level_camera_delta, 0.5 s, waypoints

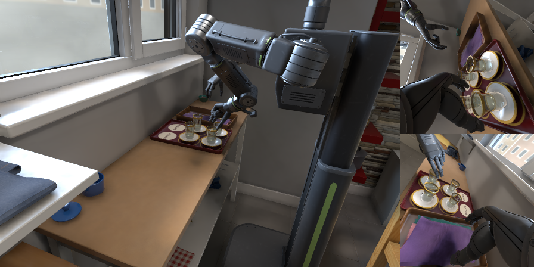R 97 363 1247, 0 100 0, -82 0 -58, 70, tips 13 -2 105, 20 80 106, 6 81 105, -8 34 55, -18 33 50. L 85 408 966, -55 82 -15, 26 0 -97, 69, tips 12 2 105, 20 -80 105, 6 -80 105, -8 -34 56, -18 -32 50. Base. Camera 514, 2 43 90, 100 -5 0

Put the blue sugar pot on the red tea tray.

R500500500500500500499t500500500i500500500m500499500r500500500l500500500 L449472423500500500505t500503500i500497500m500496500r500500500l500500500 B500500500
